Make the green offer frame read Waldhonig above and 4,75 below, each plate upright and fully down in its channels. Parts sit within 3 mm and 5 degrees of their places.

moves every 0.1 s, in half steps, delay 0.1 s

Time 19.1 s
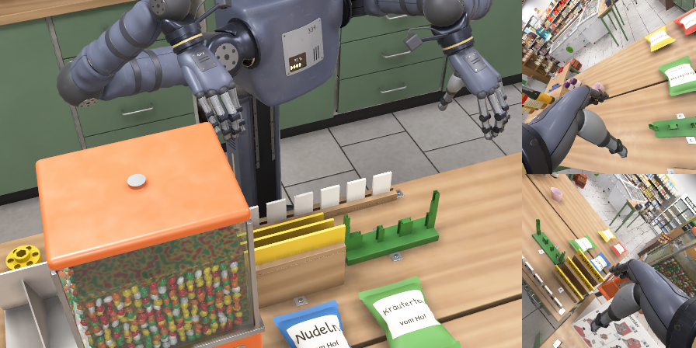C541 R472693510500600500562500422096t515488623i521606624m504606625r487607622l472604602e399697546 L591709523500600500438500578096t515512623i521394624m504394625r487393622l472396602e609691609

hold
B499500495
B496500483
B491500467
R492498502 L492498500 B487501452
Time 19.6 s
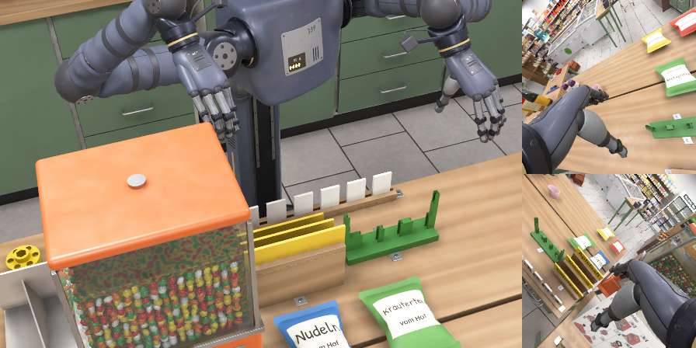C541 R468693512500600500559500420096t515488623i521606624m504606625r487607622l472604602e396697548 L587709520500600500440500580096t515512623i521394624m504394625r487393622l472396602e608691607

R489498505 B484501440
B483501435
B483501434
B483501437
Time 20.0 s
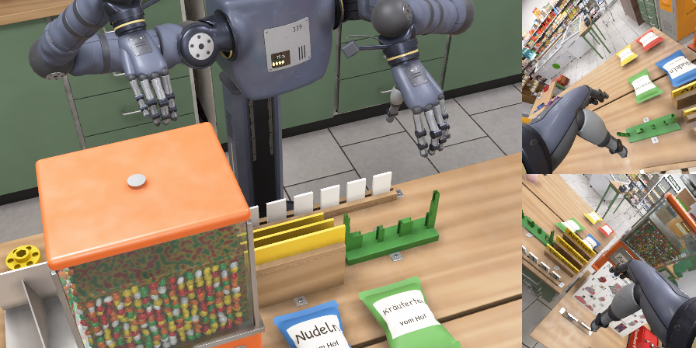C541 R439693526500600500544500410096t515488623i521606624m504606625r487607622l472604602e378697572 L557709512500600500456500590096t515512623i521394624m504394625r487393622l472396602e597691594

B485501444
B488501455
B492500469
R505500497 B496500485
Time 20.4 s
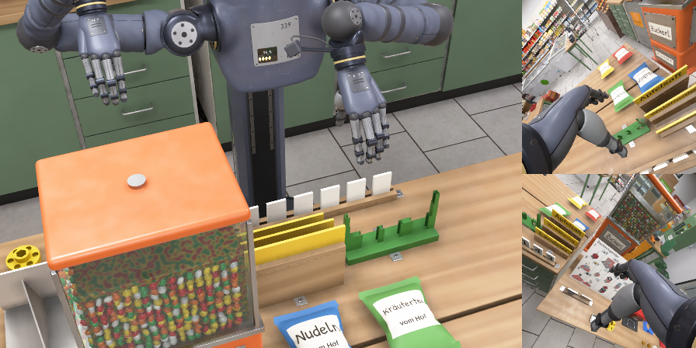C541 R419693541500600500530500404096t515488623i521606624m504606625r487607622l472604602e364697600 L534709509500600500470500596096t515512623i521394624m504394625r487393622l472396602e583691583

R509500494 L510502497
hold
hold
R499500502
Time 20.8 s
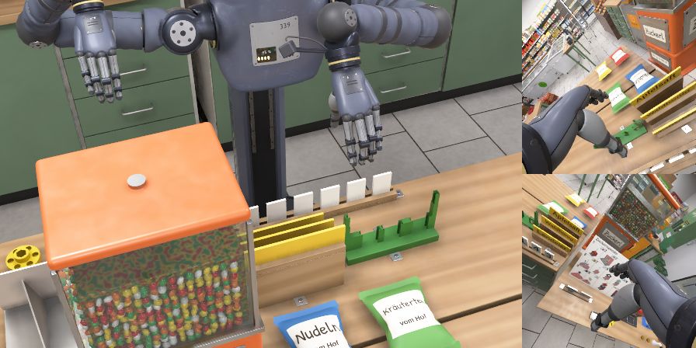C541 R417693543500600500527500404096t515488623i521606624m504606625r487607622l472604602e362697604 L531709509500600500473500596096t515512623i521394624m504394625r487393622l472396602e581691581

hold
hold
hold
hold
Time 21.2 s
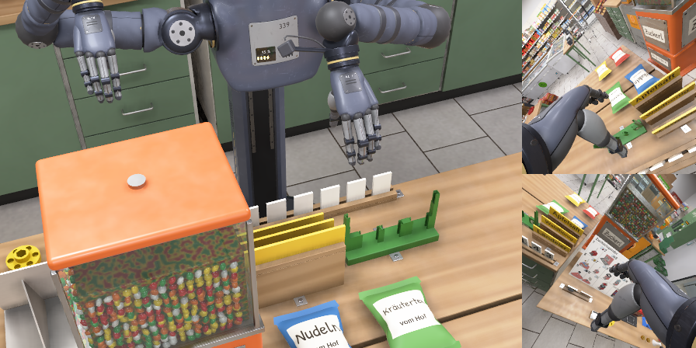C541 R416693543500600500527500404096t515488623i521606624m504606625r487607622l472604602e362697604 L530709509500600500473500596096t515512623i521394624m504394625r487393622l472396602e581692581

hold
Li501500500r500513502l500503502
Li502500500m501500500r500540494l502524507
Li502500500m502500500r502561468l506556494
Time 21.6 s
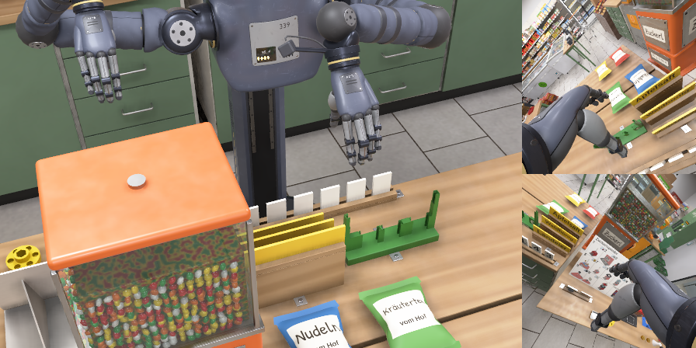C541 R416693543500600500527500404096t515488623i521606624m504606625r487607622l472604602e362697604 L530709509500600500473500596096t515512623i521394624m504394625r488396622l472396603e581692581

Lr503551450l507561465
Lr502524453l504538454
Lr501505474l501509465
Lr500500491l500500488
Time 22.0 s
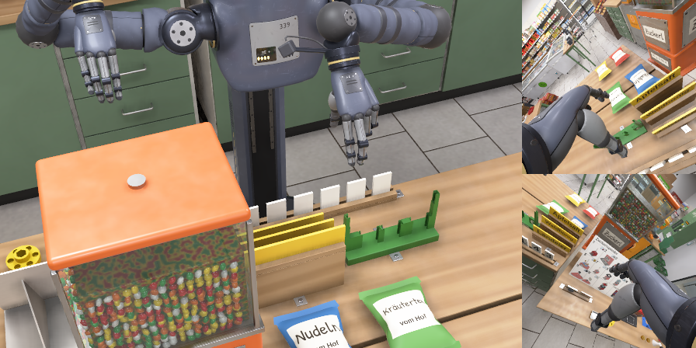C541 R416693543500600500527500404096t515488623i521606624m504606625r487607622l472604602e362697604 L531709509500600500473500596096t515512623i523394624m506394625r490460576l479462575e581692581

Lt500499501i501503501m500502500r500500497l501499495
L495504503t500490501i501513501m500510500
L486512508499500498500t500489501i500515501m500512500
L469530515502500491500t500485501i500512500m500512500
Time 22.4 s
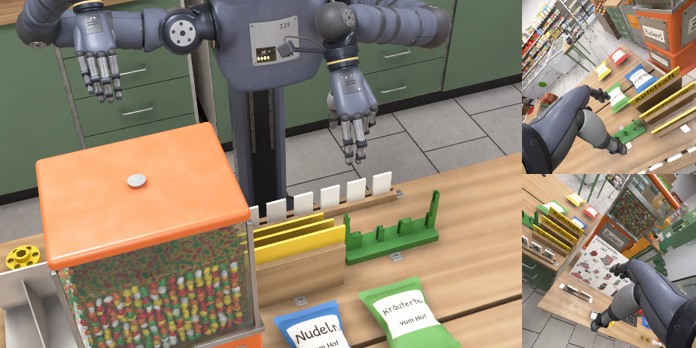C541 R416693543500600500527500404096t515488623i521606624m504606625r487607622l472604602e362697604 L530709509500600500473500596096t515509624i524399626m506397625r490460566l479461561e581692581

L452546521504498484500t500487500i500510500m500512500
L443560526504498482500t500487500i500511500m500512500
L437572529504498482500t500487500i500511500m500512500e459500486
L437580529504498482500t500488500i500511500m500512500e453498486
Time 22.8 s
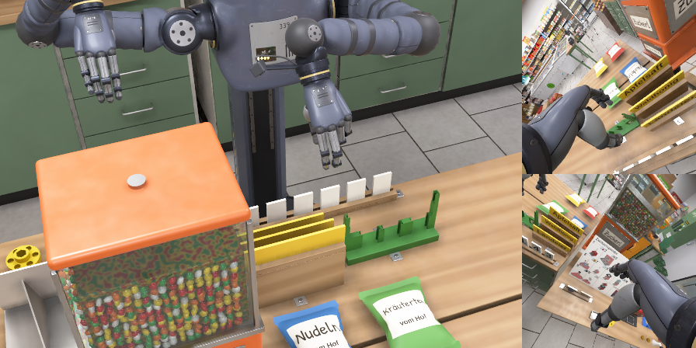C541 R416693543500600500527500404096t515488623i521606624m504606625r487607622l472604602e362697604 L521719514510600502472501596062t515492624i524416626m506413625r490460566l479461560e575694578

L441580528504498482500t500490500i500512500m500512500e446508484
L443582528504498482500t500491500i500512500m500512500e440512483
L443582526504498482500t500491500i500506500m500507500e436518484
L445584525503496481500t500497500i500504500m500505500e427530484
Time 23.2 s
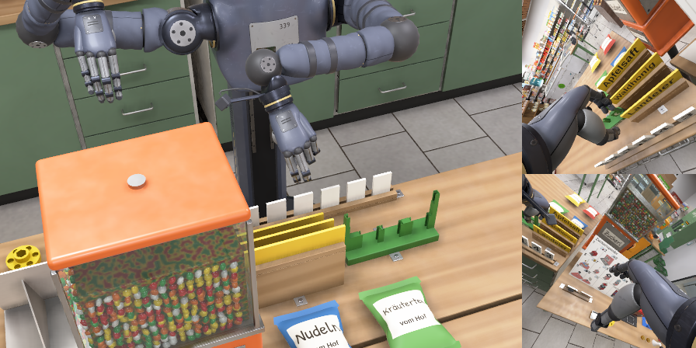C541 R416693543500600500527500404096t515488623i521606624m504606625r487607622l472604602e362697604 L507739521525597505471503596031t515478624i524432626m506430625r490460566l479461560e563695575

L449586524505496480500t500497500m501503500e424536487
L458576520504498482500t500498499i500503499m500502499l500500499
L472562512503500487500t500499500i500501500m500501500
L485550506t500497499i500502499m500502499e478550496
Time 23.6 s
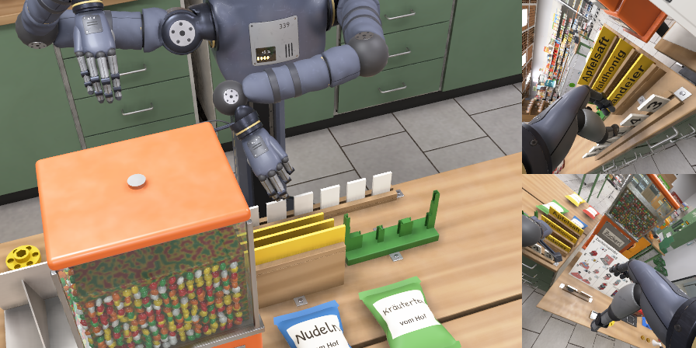C541 R416693543500600500527500404096t515488623i521606624m504606625r487607622l472604602e362697604 L497755525537592508469504595025t515474624i524435626m506434625r490460566l479461560e548702573

L497540503t500492498i499504499m500504499r500499498l500499498
L502534499t500501500i500499500m500500501r500500499l501500500
L501530498t500500501i500499500m500500501r500500501e502524499
L500520500t500503502i500497501m500498501l500500501e499524498
